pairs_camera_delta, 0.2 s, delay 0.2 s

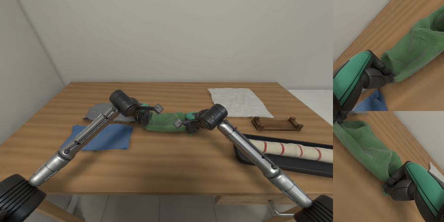R 102 92 598, 0 73 68, -20 -67 72, 0, tips 12 47 123, 19 52 126, 2 47 125, -13 47 122, -28 49 109. L -94 55 600, 0 75 66, -17 65 -74, 0, tips 13 -42 125, 19 -53 126, 4 -49 126, -13 -47 122, -28 -49 109. Base. Head 0 35. Camera 1336, 0 -76 -65

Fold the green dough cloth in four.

R: position x=+2 y=-4 z=-4 rotation rx=-1.6 ry=-0.5 rz=-0.4 thumb thumb_x=+6 thumb_y=+23 thumb_z=-11 index index_x=+1 index_y=-16 index_z=-7 middle middle_x=+2 middle_y=-7 middle_z=-4 little little_x=+0 little_y=+0 little_z=+0 | L: position x=+0 y=+0 z=+0 grip=+1 thumb thumb_x=+5 thumb_y=-28 thumb_z=-12 index index_x=+0 index_y=+17 index_z=-7 middle middle_x=+1 middle_y=+8 middle_z=-4 ring ring_x=+0 ring_y=+0 ring_z=+0 little little_x=+0 little_y=+0 little_z=+0 | base forward=+0 left=+0 turn_left=+0.0 | head pan=+0.1 tilt=+0.0
